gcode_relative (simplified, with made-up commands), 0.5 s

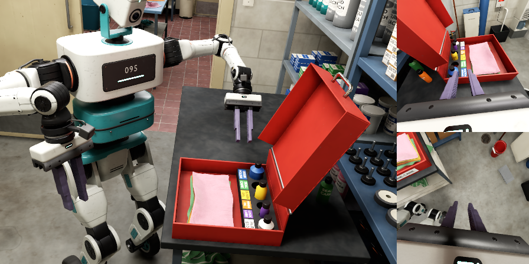R 433 -351 177, 17 3 -98, 21 -98 0, 32. L 449 262 138, 60 -53 -60, -66 -75 0, 30. Base. Camera 1078 -620 780, -60 62 -51, 68 73 9

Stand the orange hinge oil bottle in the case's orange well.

T2 G91 G1 X30.7 Y85.1 Z2.9 A0.1 B-0.4 C-0.9 S29.8
